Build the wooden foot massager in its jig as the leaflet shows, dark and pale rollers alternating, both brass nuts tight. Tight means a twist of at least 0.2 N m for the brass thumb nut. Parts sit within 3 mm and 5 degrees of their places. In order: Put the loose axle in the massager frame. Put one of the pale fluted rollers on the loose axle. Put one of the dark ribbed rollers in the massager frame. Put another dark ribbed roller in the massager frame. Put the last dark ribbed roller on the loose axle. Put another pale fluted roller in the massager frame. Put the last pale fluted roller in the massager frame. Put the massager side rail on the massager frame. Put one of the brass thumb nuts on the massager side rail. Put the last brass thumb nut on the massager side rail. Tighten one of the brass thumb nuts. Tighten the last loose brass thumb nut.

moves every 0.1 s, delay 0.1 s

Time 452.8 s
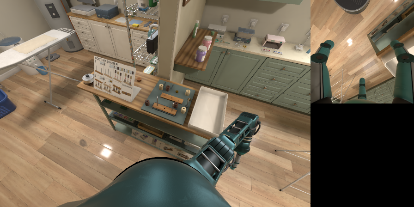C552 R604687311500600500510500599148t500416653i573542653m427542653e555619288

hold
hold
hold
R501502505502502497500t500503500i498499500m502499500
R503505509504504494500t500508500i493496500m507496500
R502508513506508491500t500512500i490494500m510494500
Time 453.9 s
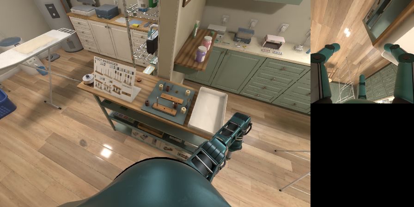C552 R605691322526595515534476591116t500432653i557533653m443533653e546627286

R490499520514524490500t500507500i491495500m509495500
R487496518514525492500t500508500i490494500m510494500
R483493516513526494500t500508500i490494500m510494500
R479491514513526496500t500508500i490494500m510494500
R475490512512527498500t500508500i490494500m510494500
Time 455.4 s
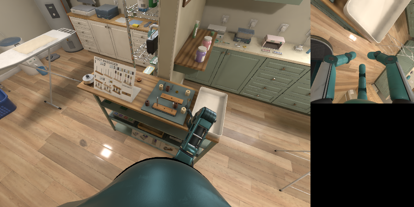C552 R563678336544590506585461465029t500474651i518511651m482511651e519645275

R454489494507524517500t500509498i491495496m509495496
R452489492505523519500t500500501i502501501m498501501
R452488490503521520500t500501500i499500500m501500500
R457489490501518518500t500498502i506504503m494504503
R464490491500514516500
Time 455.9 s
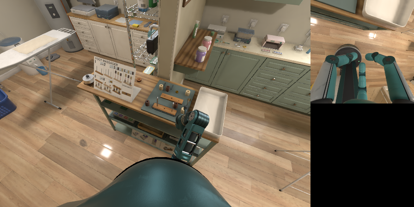C552 R541673333519598503573488433025t500476652i517510651m483510651e514647270

R473492493499510512500i503502501m497502501
R482494495499507509500
R490496498499504505500
R497499499
R500500500
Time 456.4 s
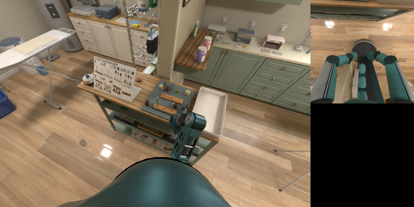C552 R527669329500600500562500421030t500476653i520512653m480512653e512648267

hold
hold
B503500500
B512500499
B524500498
B537500497
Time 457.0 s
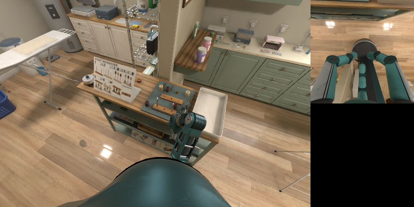C552 R527669330500600500562500421030t500476653i520512653m480512653e512648268

B549500497
B558500496
B564500495
B568500494
B568500495
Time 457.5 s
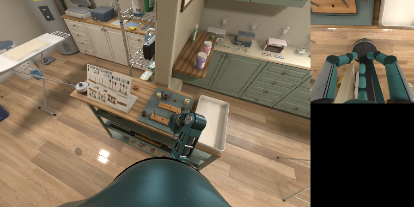C552 R527669329500600500562500421030t500476653i520512653m480512653e512648267

B565500495
B560500495
B553500495
B542500496
B530500498
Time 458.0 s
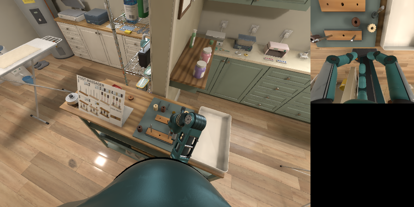C552 R527669328500600499562499421030t500476653i520512653m480512653e512648265

B517500499
hold
hold
hold
hold
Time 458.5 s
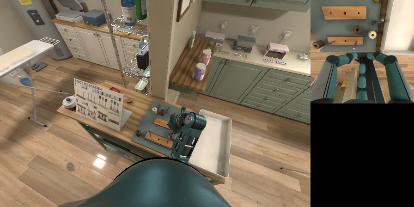C552 R527669329500600500562500421030t500476653i520512653m480512653e512648268

hold
hold
R505503504
R510504506500499500500
R517507510500498500500
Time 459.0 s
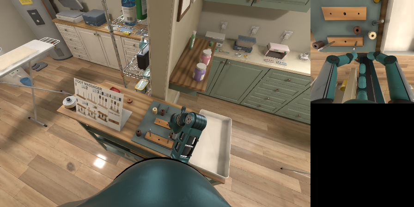C552 R529670330500600500562500421030t500476653i520512653m480512653e513648267

R523510514500498500500
R530514519500498500500
R534515522500497500500
R533514521
R527512517501498499500
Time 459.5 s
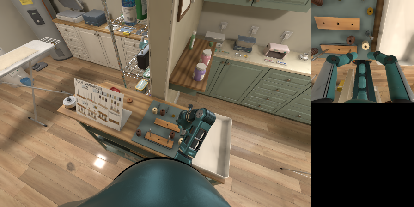C552 R544677340499600499565500424030t500476653i520512653m480512653e521643276

R520509512501498499500
R514506509
R507503505
hold
R500500500
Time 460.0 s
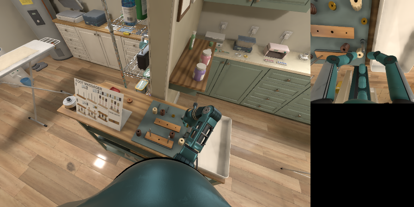C552 R550680344500600500567500426030t500476653i520512653m480512653e525641280

hold
hold
R503517504
R505533507
R504539506
R502531503
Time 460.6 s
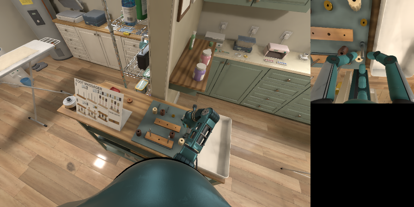C552 R551690346500600499567500426030t500476653i520512653m480512653e525641280

R500519500
hold
hold
hold
hold
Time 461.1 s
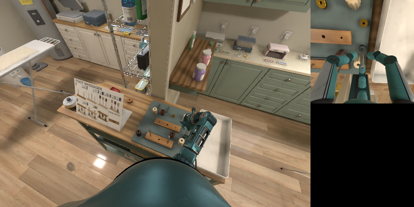C552 R551695346500600500567500426030t500476653i520512653m480512653e525641280

Rt500504500i497498500m503498500
Rt500506500i495497500m505497500
Rt500506500
Rt500506500i495497500m505497500
Rt500506500i495497500m505497500
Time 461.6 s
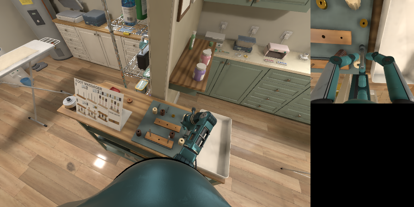C552 R551695346500600500567500426019t500483653i516509653m484509653e525641279

Rt500506500i495497500m505497500
Rt500506500i495497500m505497500
Rt500506500i495497500m505497500
Ri495497499m503498499
Rt500506497i493496496m508496496
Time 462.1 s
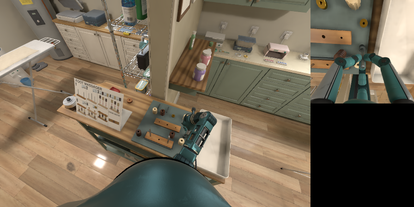C552 R551694346500600500567500426007t500490654i511506654m489506654e525641279

Rt500514491i482490487m519489487
Rt500522485i473484478m528484478
R500499500t500523485i472484477m529483477
R500493500t500521486
R500485500
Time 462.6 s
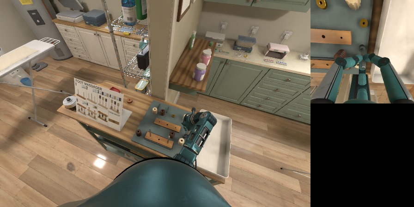C552 R551694346500600500567500426003t500492652i509505652m490506652e525641279

R500476501
R499469500500501500500
R494465499
R487466498500501500500
R477473497500501501500
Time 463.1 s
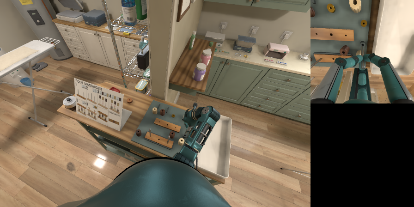C552 R549679346501600500566500425003t500492652i509505652m490506652e524641280

R469482495500502501500
R460494493
R454504492500501500500
R451511492499501500500
R452515492500501500500
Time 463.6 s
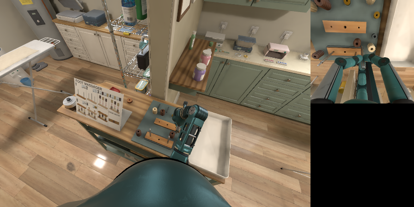C552 R529676342500600500564500423003t500492652i509505652m490506652e514646274

R454518493500501500500
R458521493500502500500
R464519494
R471517494
R479513496t500520487i472485478m529484477
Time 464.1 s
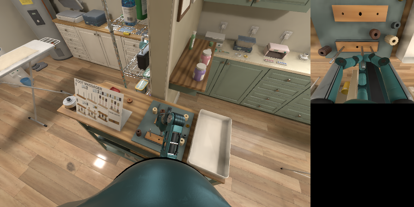C552 R509686338501600500562499422003t500492652i509505652m490506652e506649264

R486510497i472485478m529484477
R493506499500501501500i472485478m529484477
Ri472485478m529484477
Ri472485478m529484477
Ri472486478m529484477
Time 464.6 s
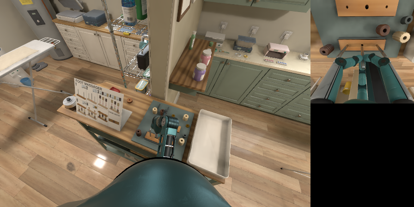C552 R505689338500600500562500421003t500492652i509505652m490506652e504650262

Ri472486478m529484477
Ri471486478m529485477
Ri471486478m529485477
Ri471486478m529485477
Ri471486478m529485477
Ri471486478m529485477
Ri471486478m529485477
R501502501i471486478m529485477
R501505502i471486478m530485477
R501509502i471486478m530485477
R501510501i471486477m530485476
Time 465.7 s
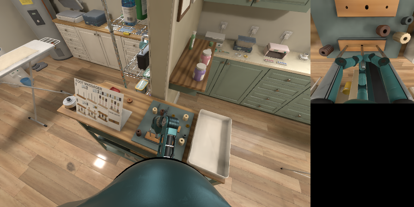C552 R505691338500600500562500421003t500492652i509505652m490506652e505650262

Ri471486477m530485476
R500502500i471486478m530485477
Ri471486478m530485477
Ri471486478m530485477
Ri471486477m530485476
Ri471486477m530485476
Ri471487477m530485476
Ri471487478m530485477
Ri471487478m530485477
R499503501i471487478m530485477
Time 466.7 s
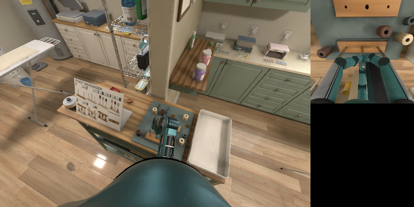C552 R506692338500600500562500421003t500492652i509505652m490506652e504650261

R499506502i471487478m530485477
Ri471487478m530485477
Ri471487477m530485476
Rt500520488i471487478m530485477
Ri471487478m530486477
Ri471487478m530486477
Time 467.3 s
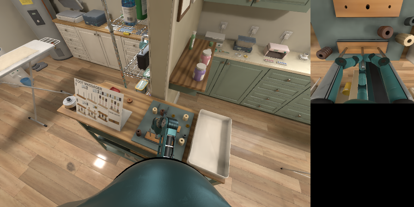C552 R505694339500600500562500421003t500492652i509505652m490506652e504650262

Ri471487477m530485476
Ri471487477m530486476
Ri471487477m530486476
Rt500515491i477490485m524489484
R500501500500499500500t500505498i491496496m509496496
Rt500499500i501500500m499500500
R500500500500499500500t500499500
R500499500t500498499i501501499m499501499
R500494501t500498499i501501499m499501499
R501486501500501500500t500494500i504503500m496503500
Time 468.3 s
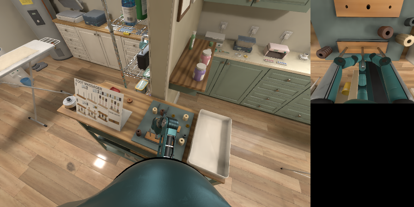C552 R505694339500600500563500422008t500489652i511507652m488507653e504650262

R503477500t500488500i510506500m490506500
R506472499500502500500t500484500i514508500m487508500
R513470498500503500500t500483500i514508500m486508500
R521471497500504500500m491505500
R531478495500505500500
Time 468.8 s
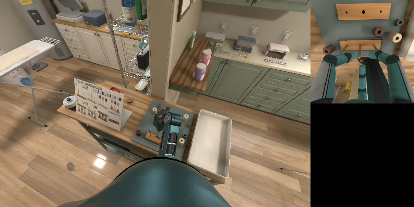C552 R509681338500600500560500420042t500470652i525515652m474515652e506649265

R538487494500506500500
R542501493499507500500
R544512494499509500500
R542523494500509499500
R538529495500509499500
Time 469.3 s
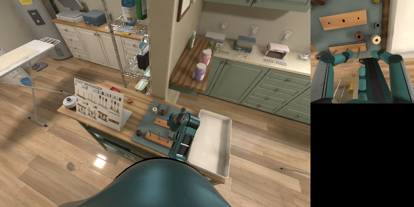C552 R531681336499600500548501412049t500467652i529517652m472516652e511648266

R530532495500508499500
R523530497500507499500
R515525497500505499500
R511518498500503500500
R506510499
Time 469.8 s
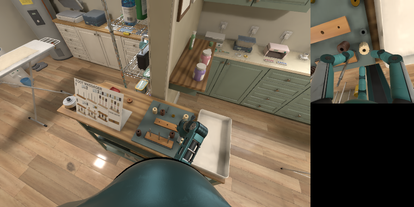C552 R542695334500600500538500408049t500467652i529517652m472516652e513649264

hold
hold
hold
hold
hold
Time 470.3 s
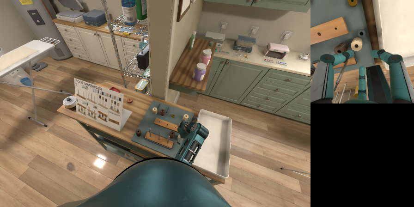C552 R543696334500600500538500408049t500467652i529517652m472516652e513649264

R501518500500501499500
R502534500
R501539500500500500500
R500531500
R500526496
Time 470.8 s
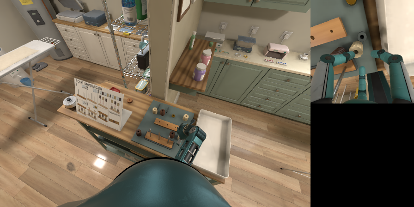C552 R544705337500600504538504408046t500473648i529517652m472516652e514649265

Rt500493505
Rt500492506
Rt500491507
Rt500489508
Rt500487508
